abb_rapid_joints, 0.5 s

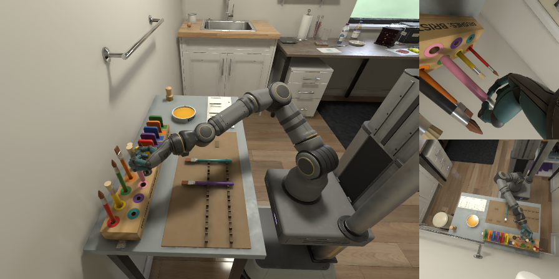R joints 61 55 88 105 -1 -14 -143, 648 90 178, 99 -14 -4, 14 99 1, 5, tips 16 26 90, 17 49 92, 6 38 53. Torso joints 327. Base. Camera 424 461 577, 1 -75 -66, -100 -2 1
MoveAbsJ [60.6,55.4,88.3,105.0,-0.5,-14.4,-143.0], vmax, fine, tool0;
g_MoveTo 4.6;
Set_thumb [15.5,26.1,90.2];
Set_index [16.8,48.7,91.8];
Set_middle [5.7,37.9,53.1];
Set_torso [327.3];
Set_base [0.0,0.0,0.0];

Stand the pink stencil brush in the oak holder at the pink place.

MoveAbsJ [60.4,59.0,88.5,106.0,-3.8,-16.3,-143.8], vmax, fine, tool0;
g_MoveTo 0.0;
Set_thumb [16.6,33.2,87.2];
Set_index [16.7,42.1,88.0];
Set_middle [5.7,37.4,53.7];
